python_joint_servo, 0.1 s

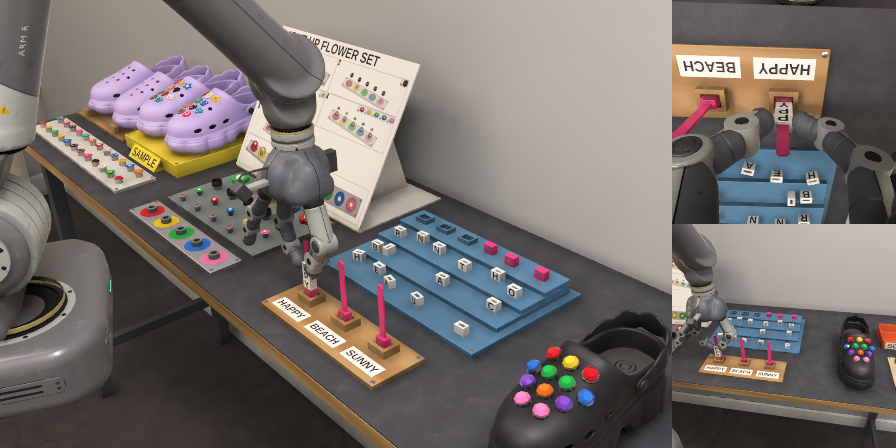R joints 5 12 26 128 -21 48 -97, 438 128 73, 0 -1 -100, -37 93 -1, 15, tips 0 -21 176, 30 110 168, 0 17 178, -30 114 166. Torso joints 692. Base. Camera 277 -920 666, 18 87 -45, 97 -23 -7
arm.servo_j([0.091, 0.215, 0.454, 2.233, -0.372, 0.846, -1.700])
arm.gripper.move(0.015)
arm.move_thumb(0.000, -0.021, 0.176)
arm.move_index(0.030, 0.110, 0.168)
arm.move_middle(0.000, 0.017, 0.178)
arm.move_ring(-0.030, 0.114, 0.166)
torso.move(0.692)
base.move(0.000, 0.000, 0.000)

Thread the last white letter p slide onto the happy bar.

arm.gripper.move(0.013)
